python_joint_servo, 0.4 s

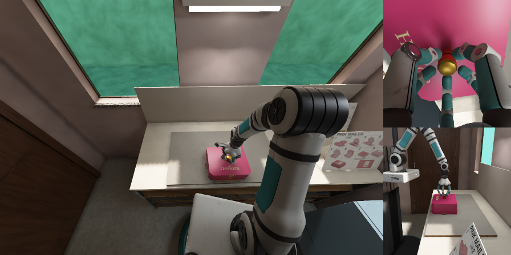R joints -5 26 127 0 27 61, 468 38 147, 0 0 -100, 57 -82 0, 37, tips 0 -27 147, 25 -9 147, 16 21 147, -15 21 146, -26 -9 146. Torso joints 738. Base. Camera 19 202 921, 64 13 -76, 20 -98 0
arm.servo_j([-0.093, 0.462, 2.214, -0.008, 0.463, 1.067])
arm.gripper.move(0.037)
arm.move_thumb(0.000, -0.027, 0.147)
arm.move_index(0.025, -0.009, 0.147)
arm.move_middle(0.016, 0.021, 0.147)
arm.move_ring(-0.015, 0.021, 0.146)
arm.move_little(-0.026, -0.009, 0.146)
torso.move(0.738)
base.move(0.000, 0.000, 0.000)

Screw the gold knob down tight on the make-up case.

arm.servo_j([-0.092, 0.461, 2.216, -0.007, 0.461, 0.217])
arm.move_thumb(0.000, -0.026, 0.147)
arm.move_index(0.025, -0.008, 0.146)
arm.move_middle(0.016, 0.022, 0.146)
arm.move_ring(-0.016, 0.022, 0.146)
